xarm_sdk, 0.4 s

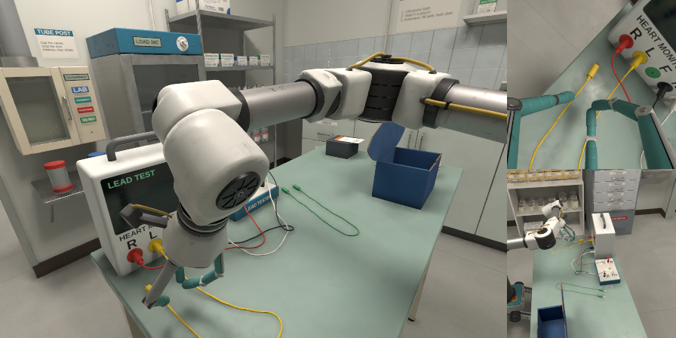R 618 81 54, 50 -3 -86, 18 -97 14, 20, tips 0 -35 199, 6 3 199, -6 3 200. Base. Camera 291 231 387, 65 -67 -36, -73 -68 -4
arm.set_servo_cartesian([618.3, 81.3, 54.0, 170.5, -28.8, 15.2])
arm.set_gripper_position(97)
arm.move_thumb(0.0, -35.3, 199.2)
arm.move_index(5.6, 3.5, 199.2)
arm.move_middle(-6.4, 3.2, 199.9)
base.move(0.0, 0.0, 0.0)

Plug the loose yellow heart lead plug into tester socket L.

arm.set_servo_cartesian([635.6, 91.7, 46.1, 174.0, -29.3, 9.5])
arm.set_gripper_position(90)
arm.move_thumb(0.0, -34.9, 199.4)
arm.move_index(4.9, 3.3, 198.8)
arm.move_middle(-5.1, 2.7, 199.7)
